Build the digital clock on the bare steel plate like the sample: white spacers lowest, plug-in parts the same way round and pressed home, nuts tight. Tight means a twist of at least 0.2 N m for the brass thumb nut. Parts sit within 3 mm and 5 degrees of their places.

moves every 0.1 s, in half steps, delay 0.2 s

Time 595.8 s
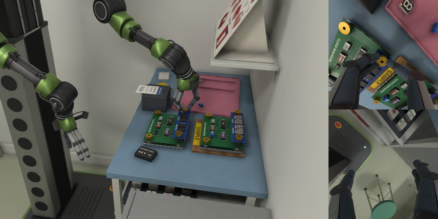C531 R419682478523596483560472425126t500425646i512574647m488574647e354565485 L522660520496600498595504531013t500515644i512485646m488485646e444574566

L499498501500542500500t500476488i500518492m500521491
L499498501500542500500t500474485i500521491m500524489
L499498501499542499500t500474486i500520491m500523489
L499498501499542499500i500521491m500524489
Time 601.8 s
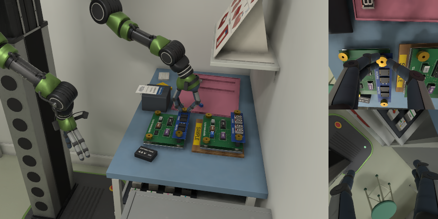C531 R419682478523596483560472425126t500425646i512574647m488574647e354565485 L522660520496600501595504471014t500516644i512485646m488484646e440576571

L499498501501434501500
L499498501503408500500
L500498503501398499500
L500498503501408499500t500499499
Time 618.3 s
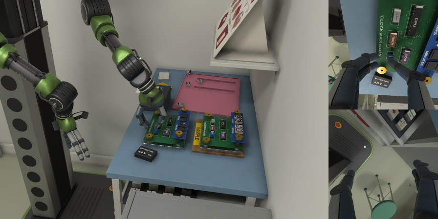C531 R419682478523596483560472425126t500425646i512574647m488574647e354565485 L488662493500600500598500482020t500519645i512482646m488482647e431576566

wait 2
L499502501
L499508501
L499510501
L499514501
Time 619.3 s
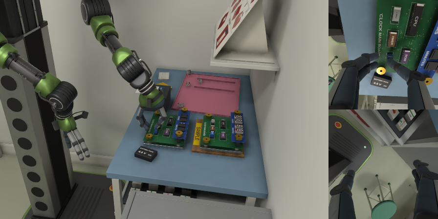C531 R419682478524596483560472425126t500425646i512574647m488574647e354565485 L489663492501600500598499482017t500517644i512482646m488482647e431576565

L496530504t500505503
L494532503t500506504
L493532504t500507504
Lt500509505
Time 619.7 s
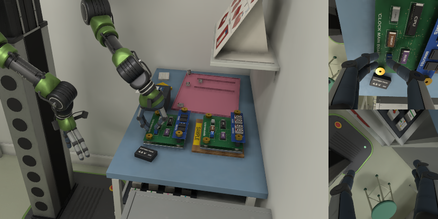C531 R419682478524596483560472425126t500425646i512574647m488574647e354565485 L490663492502600499598498483015t500515643i512482646m488482647e431576564

Lt500510505
Lt500511505
Lt500512506
Lt500513506
L497512508t500517506i500498500m500497500
L504476516501498507500t500518506
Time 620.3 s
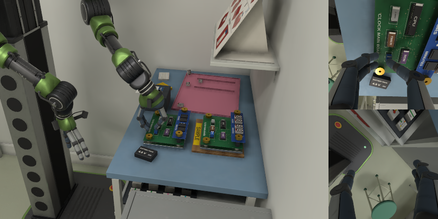C531 R419682478524596483560472425126t500425646i512574647m488574647e354565485 L489663492503600499598497483016t500515644i512482646m488482647e431576564

L518450544503492506500t500519505i500498500m500498500
L535438586501482504500
L544442626500476503500t500496498
L545458650500470503500t500490497
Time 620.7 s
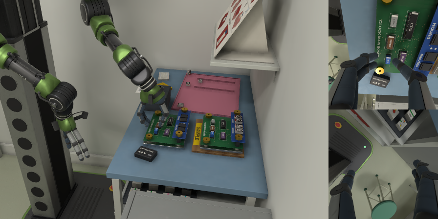C531 R419682478523596483560472425126t500425646i512574647m488574647e354565485 L492657497500600500599500487036t500533649i512480646m488480647e429577570

L546468657499470501500t500490497
L546474654500468500500t500494498
L548480656501468501500
L548486653501468501500
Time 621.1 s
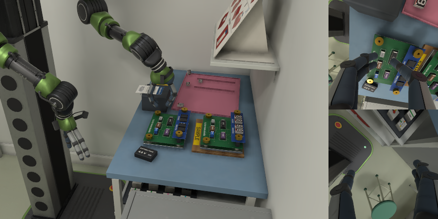C531 R419681478524596483560472425126t500425646i512574647m488574647e354565485 L500651523499600499600501504026t500523646i512480646m488480647e422579583

L549492654501468501500
L549498654503470500500
L549502657503470500500
L548508656501470499500
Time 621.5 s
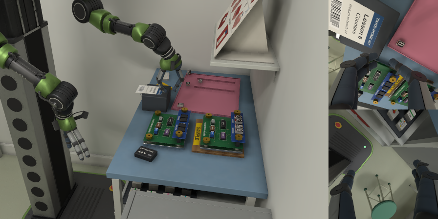C531 R419681478523596483560472425126t500425646i512574647m488574647e354565485 L508649549498600499597502522025t500522646i512480646m488480647e417579587

L548512656501468499500
L546518654501468499500
L548522656503468500500
L546526654503468500500
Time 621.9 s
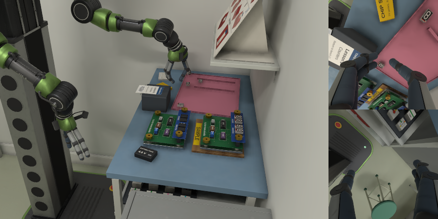C531 R419681478524596483560472425126t500425646i512574647m488574647e354565485 L516651575498600498592502540025t500522646i512480646m488480647e418579586

L549528654503468500500
L546528654503468500500
L548528656501470501500
L546526654501470501500
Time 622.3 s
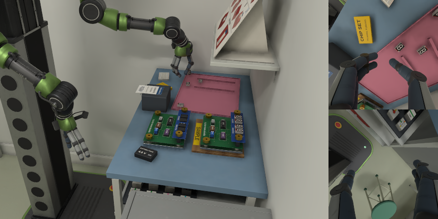C531 R419681478523596483560472425126t500425646i512574647m488574647e354565485 L524655601498600498583503556025t500522646i512480646m488480647e427579586

L545526647503470500500
L541526634503472500500
L532524612503476500500
L524520586501482499500
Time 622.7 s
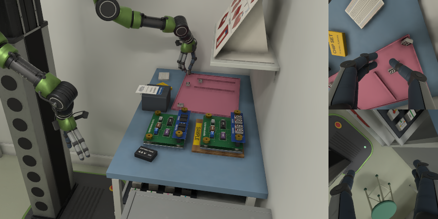C531 R419681478523596483560472425126t500425646i512574647m488574647e354565485 L531660626497600498572503570025t500522646i512480646m488480647e441576592

L515514555501488499500
L508506528
hold
hold
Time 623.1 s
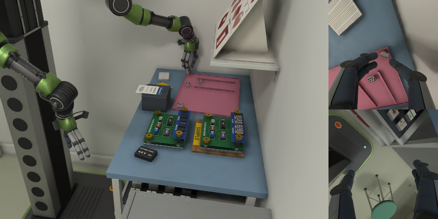C531 R419681478523596483560472425126t500425646i512574647m488574647e354565485 L535663639498600498565503576025t500522646i512480646m488480647e450573598

hold
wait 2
L497498497
hold
hold
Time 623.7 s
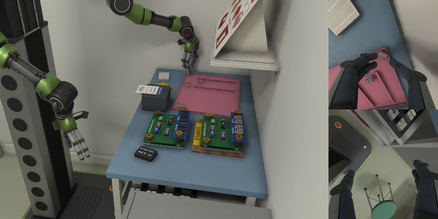C531 R419682478523596483560472425126t500425646i512574647m488574647e354565485 L535663639498600498565503576025t500522646i512480646m488480647e450573598

hold
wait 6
L500506497501498499500
L499512496503498497500
L499522496503498497500
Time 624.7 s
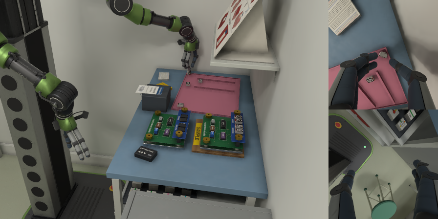C531 R419682478523596483560472425126t500425646i512574647m488574647e354565485 L535663638498600498565503576025t500522646i512480646m488480647e450573598

L497528497503498497500
L499526499
L499518499501498499500
L500508500
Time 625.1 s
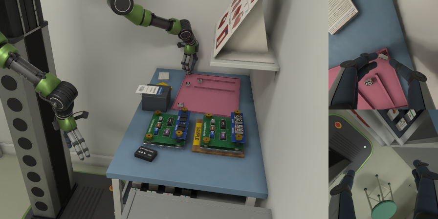C531 R419682478523596483560472425126t500425646i512574647m488574647e354565485 L535668638499600500564501577025t500522646i512480646m488480647e451573598

L499504499
hold
hold
hold
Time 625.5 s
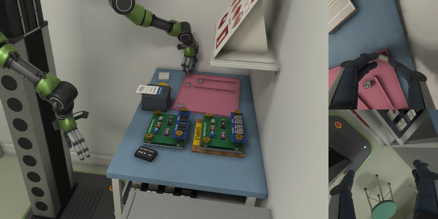C531 R419682478523596483560472425126t500425646i512574647m488574647e354565485 L535669638500600500564500577025t500522646i512480646m488480647e452572598

Lt500495500i500504500m500504500
Li500505500m500505500
Lt500494500m500505500
Lt500494500i500505500m500505500
Lt500494500i500505500m500505500
Lt500500499i500500499m500505500
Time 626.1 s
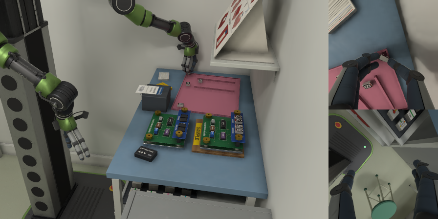C531 R419682478523596483560472425126t500425646i512574647m488574647e354565485 L535669638500600500564500577014t500516646i512484647m488485647e452572598

Lt500501499i500500499m500505500
Lm500505500
Lm500505500
Lm500505500
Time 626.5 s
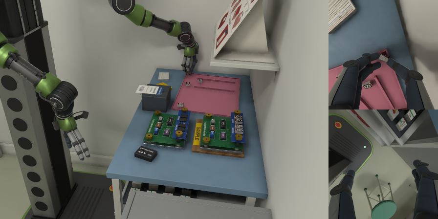C531 R419682478523596483560472425126t500425646i512574647m488574647e354565485 L535669638500600500564500577012t500516645i512483647m488491647e452572598

Lt500497499i500502499m500501499
Lt500493498i500505499m500502498
Lt500491497i500507498m500504497
Lt500493497m500503498
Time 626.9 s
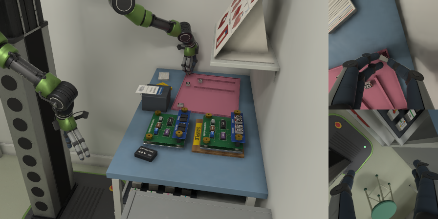C531 R419682478523596483560472425126t500425646i512574647m488574647e354565485 L535669638500600500564500577008t500515645i512484646m488494646e452572598

Lt500494498i500509497m500503499
hold
hold
L499494499
